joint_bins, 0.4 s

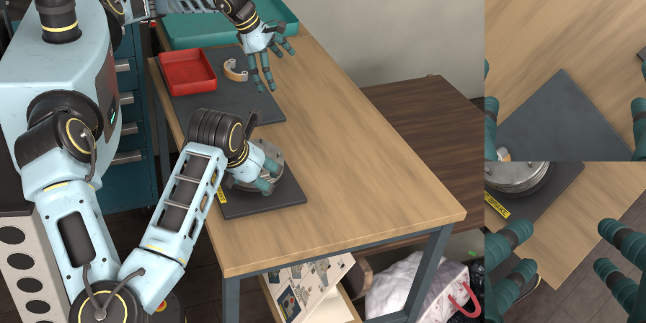R joints 33 63 -24 142 -101 81 -83, 387 -138 208, 33 46 -82, 83 -56 2, 48, tips 19 -32 131, 19 33 131, -19 32 131, -19 -32 131. L joints 34 68 -25 129 -120 88 -76, 481 281 190, 51 -2 -86, -46 -86 -24, 112, tips 19 66 131, 19 -66 131, -19 -66 131, -19 66 131. Torso joints 675. Base. Camera 297 -893 887, 7 76 -65, 100 -7 2

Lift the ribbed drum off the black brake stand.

184 37 52 84 88 168 169 110 128 128 128 128 128 128 128 128 128 128 128 128 125 130 125 129 115 129 138 255 128 128 128 128 128 128 128 128 128 128 128 128 128 128 128 128
